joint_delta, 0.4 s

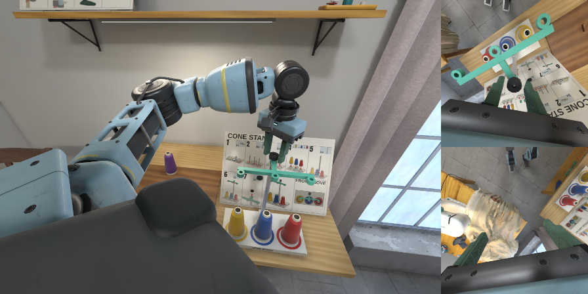R joints 127 33 -74 96 -65 115 -108, 402 -159 497, 0 0 -100, 0 100 0, 110. L joints 111 54 -85 99 95 -100 46, 477 316 321, 1 1 -100, -2 100 1, 39. Torso joints 495. Base. Head 53 34. Camera 97 70 637, 50 66 -56, 80 -61 0

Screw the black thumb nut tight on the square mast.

R501500500500500500500500 L501501499503498501503461 B500500500
